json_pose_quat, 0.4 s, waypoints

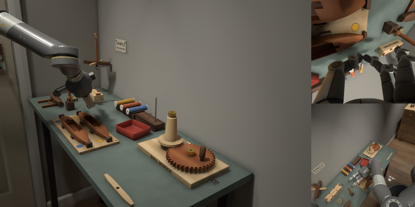R 614 -24 80, 60 21 -77, 38 78 50, 0, tips 0 -13 175, 30 97 176, 0 10 177, -30 94 176. Camera -192 -753 454, 84 43 -34, 46 -89 3
{"arm": {"position": [0.614, -0.024, 0.080], "rotation": [0.273, 0.270, 0.902, 0.197], "gripper": 0.000, "thumb": [0.000, -0.013, 0.175], "index": [0.030, 0.097, 0.176], "middle": [0.000, 0.010, 0.177], "ring": [-0.030, 0.094, 0.176]}}

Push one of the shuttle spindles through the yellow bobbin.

{"arm": {"position": [0.626, -0.015, 0.053], "rotation": [0.277, 0.260, 0.904, 0.196], "thumb": [0.000, -0.003, 0.171], "middle": [0.000, -0.006, 0.170]}}
